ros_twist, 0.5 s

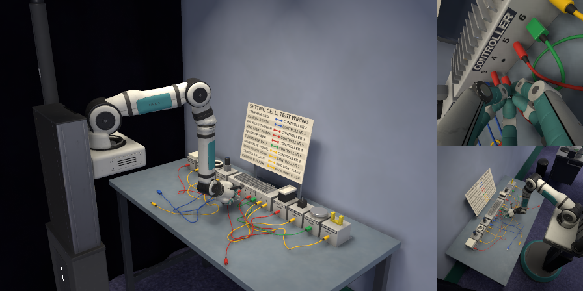R 640 -48 866, 81 26 -53, -59 30 -75, 6, tips 0 -11 147, 12 -4 147, 7 8 147, -7 9 147, -12 -4 147. Base. Camera -487 -1369 1748, 58 74 -34, 79 -62 0

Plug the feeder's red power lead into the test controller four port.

twist: {linear: {x: 0.008, y: -0.010, z: -0.006}, angular: {x: 0.05, y: -0.04, z: -0.15}}
gripper: {position: 0.000}
thumb: {thumb_x: 0.000, thumb_y: 0.000, thumb_z: 0.000}
index: {index_x: 0.000, index_y: 0.000, index_z: 0.000}
middle: {middle_x: -0.003, middle_y: 0.001, middle_z: 0.000}
ring: {ring_x: 0.002, ring_y: -0.001, ring_z: 0.000}
little: {little_x: 0.000, little_y: 0.000, little_z: 0.000}
cmd_vel: {linear: {x: 0.000, y: 0.000}, angular: {z: 0.000}}
